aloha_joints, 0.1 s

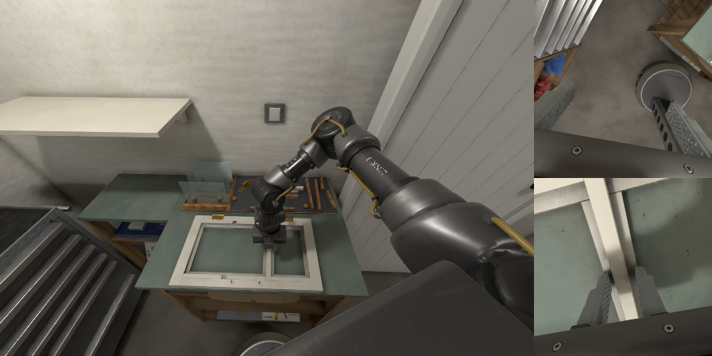R joints 92 15 -127 113 -55 -12 -154, 416 -149 29, 0 -1 -100, -39 -92 0, 30. L joints -9 125 11 116 -73 31 128, 374 510 358, 0 0 -100, 0 -100 0, 110. Torso joints 854. Base. Head -21 43. Camera 128 -29 675, 68 -26 -68, -36 -93 0
[-0.159, 2.190, 0.195, 2.029, -1.270, 0.542, 2.226, 1.00, 1.600, 0.267, -2.224, 1.978, -0.962, -0.217, -2.682, 0.27, 0.854, 0.000, 0.000, 0.000, -0.365, 0.750]

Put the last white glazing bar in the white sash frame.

[-0.158, 2.191, 0.196, 2.031, -1.270, 0.542, 2.228, 1.00, 1.644, 0.312, -2.212, 2.018, -0.980, -0.191, -2.645, 0.27, 0.854, 0.000, 0.000, 0.000, -0.364, 0.750]
